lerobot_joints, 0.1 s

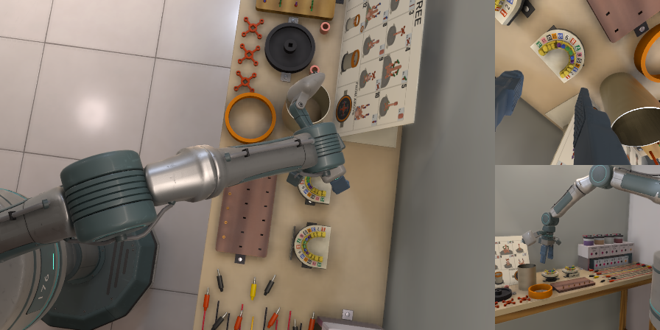R joints -25 64 63 4 41 -14, 710 334 127, 16 13 -98, -59 81 1, 71. Torso joints 380. Base. Camera 559 135 1301, 0 13 -99, 99 13 1
{"j1.pos": -25.2, "j2.pos": 64.0, "j3.pos": 63.3, "j4.pos": 4.5, "j5.pos": 41.1, "j6.pos": -13.7, "grip.pos": 78, "t1.pos": 380.5, "forward.pos": 0.0, "left.pos": 0.0, "turn_left.pos": 0.0}

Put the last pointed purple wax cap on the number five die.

{"j1.pos": -23.6, "j2.pos": 67.6, "j3.pos": 55.0, "j4.pos": 10.2, "j5.pos": 51.8, "j6.pos": -18.6, "grip.pos": 78, "t1.pos": 380.5, "forward.pos": 0.0, "left.pos": -0.1, "turn_left.pos": 0.0}
